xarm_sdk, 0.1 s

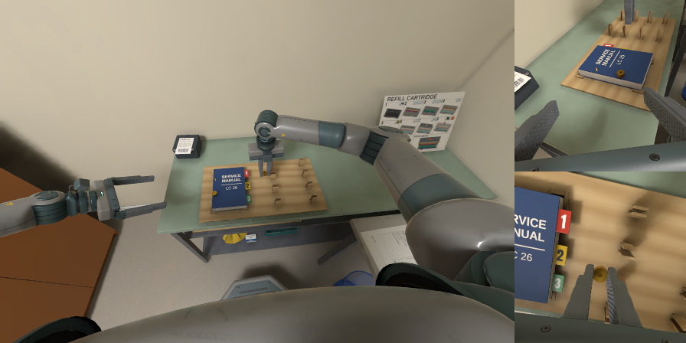R 585 -106 107, -1 -1 -100, 2 -100 1, 20. L 514 311 165, 40 -75 -53, -88 -47 0, 128. Base. Head -8 53. Camera 129 -8 736, 59 -9 -80, -14 -99 0
right.set_servo_cartesian([585.1, -105.9, 107.4, 179.7, 0.3, 1.2])
right.set_gripper_position(132)
left.set_servo_cartesian([513.8, 310.7, 165.0, 179.9, -58.1, -61.9])
left.set_gripper_position(849)
base.move(0.0, 0.0, 0.0)
head.move(-8.0, 52.9)

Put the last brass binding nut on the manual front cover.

right.set_servo_cartesian([594.1, -54.7, 110.5, 180.0, -0.2, 13.7])
right.set_gripper_position(0)
left.set_servo_cartesian([513.6, 310.6, 165.1, 180.0, -58.1, -62.0])
base.move(0.0, 0.2, 0.0)
